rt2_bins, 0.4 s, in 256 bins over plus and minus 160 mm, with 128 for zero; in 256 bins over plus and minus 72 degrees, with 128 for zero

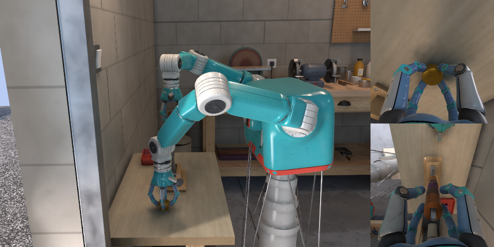R 457 25 276, 0 -1 -100, 68 -73 1, 42, tips 0 -27 123, 28 0 123, 0 28 123, -27 0 123. L 495 215 25, 0 0 -100, 8 100 0, 34, tips 0 24 123, 24 0 123, 0 -24 122, -23 0 123. Base. Camera 462 1248 604, -4 -96 -27, -100 5 -2

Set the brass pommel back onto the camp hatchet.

0 127 125 164 128 128 128 166 128 128 128 128 128 128 128 128 128 128 128 128 128 128 162 128 128 128 216 128 126 127 126 129 126 128 130 126 130 129 126 128 128 128
